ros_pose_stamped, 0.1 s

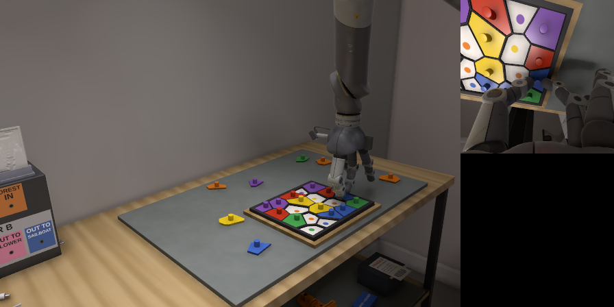R 483 -144 52, 0 0 -100, -5 -100 0, 14, tips 0 -19 176, 30 114 166, 0 19 178, -30 111 168. Base. Camera 136 787 487, 58 -75 -32, -80 -60 -4
pose: {position: {x: 0.4828, y: -0.1444, z: 0.0517}, orientation: {x: -1.000, y: 0.026, z: -0.001, w: 0.002}}
gripper: {position: 0.0140}
thumb: {thumb_x: 0.0000, thumb_y: -0.0188, thumb_z: 0.1755}
index: {index_x: 0.0303, index_y: 0.1136, index_z: 0.1663}
middle: {middle_x: 0.0000, middle_y: 0.0185, middle_z: 0.1780}
ring: {ring_x: -0.0303, ring_y: 0.1110, ring_z: 0.1677}
base: {forward: 0.0000, left: 0.0000, turn_left: 0.000}

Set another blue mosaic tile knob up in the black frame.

pose: {position: {x: 0.4829, y: -0.1449, z: 0.0557}, orientation: {x: -1.000, y: 0.026, z: -0.001, w: 0.002}}
gripper: {position: 0.0193}
thumb: {thumb_x: 0.0000, thumb_y: -0.0210, thumb_z: 0.1756}
index: {index_x: 0.0303, index_y: 0.1132, index_z: 0.1661}
middle: {middle_x: 0.0000, middle_y: 0.0204, middle_z: 0.1782}
ring: {ring_x: -0.0303, ring_y: 0.1113, ring_z: 0.1673}
base: {forward: -0.0001, left: 0.0000, turn_left: 0.000}
